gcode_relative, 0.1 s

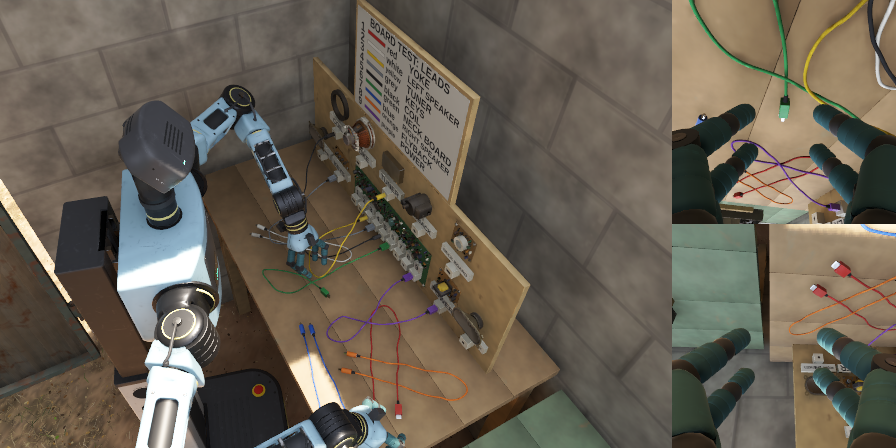R 408 -384 206, 54 20 -82, -34 94 0, 50, tips 19 -33 131, 19 33 131, -19 33 131, -19 -33 131. L 358 143 96, 19 -27 -94, 81 58 0, 43, tips 19 30 131, 19 -30 131, -19 -30 131, -19 30 131. Base. Camera 218 -777 1318, 15 65 -75, 97 -22 0

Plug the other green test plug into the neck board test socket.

T1 G91 G1 X0.0 Y0.0 Z0.0 A0.0 B0.0 C0.0 S50.5
T2 G91 G1 X-0.1 Y-0.7 Z-0.7 A-0.3 B-0.2 C0.0 S41.6
T2 M100 (thumb) 0.0 -2.0 0.0
T2 M100 (index) 0.0 3.0 0.1
T2 M100 (middle) 0.0 3.1 0.0
T2 M100 (ring) 0.0 -3.2 0.0
